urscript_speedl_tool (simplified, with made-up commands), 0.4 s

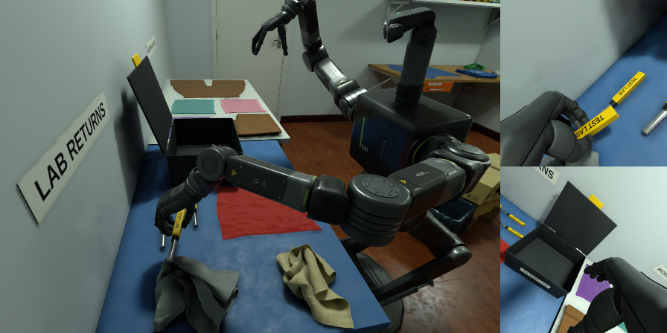R 86 150 1053, 0 100 0, -98 0 -19, 96, tips 15 -12 123, 21 106 124, 4 106 125, -13 107 122, -28 104 102. L -155 482 475, 0 100 0, 100 0 2, 13, tips 15 -36 123, 21 -64 125, 4 -64 125, -13 -63 122, -28 -61 109. Base. Camera 577, 3 53 84, 100 -5 0

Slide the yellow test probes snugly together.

right: speedl(in_tool([0.000, 0.000, 0.000, 0.00, 0.00, 0.00]), a=5)
right: rq_move(0)
right: set_thumb([0.000, 0.000, 0.000])
right: set_index([0.000, 0.000, 0.000])
right: set_middle([0.000, 0.000, 0.000])
right: set_ring([0.000, 0.000, 0.000])
right: set_little([0.000, 0.000, 0.000])
left: speedl(in_tool([0.122, -0.042, 0.050, -0.01, -0.01, -0.23]), a=5)
left: rq_move(254)
left: set_thumb([0.000, 0.000, 0.000])
left: set_index([0.000, 0.000, 0.000])
left: set_middle([0.000, 0.000, 0.000])
left: set_ring([0.000, 0.000, 0.000])
left: set_little([0.000, 0.000, 0.000])
set_base([0.000, 0.000, 0.000])
